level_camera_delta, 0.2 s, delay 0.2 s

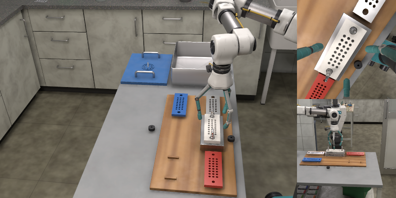R 220 790 1035, 0 100 0, 99 0 -15, 98, tips 0 -62 199, 45 26 199, -45 26 199. Camera 889, -2 56 83, 100 4 0

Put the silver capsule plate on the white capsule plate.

R512474579500500500505t500504500i505502500m496502500
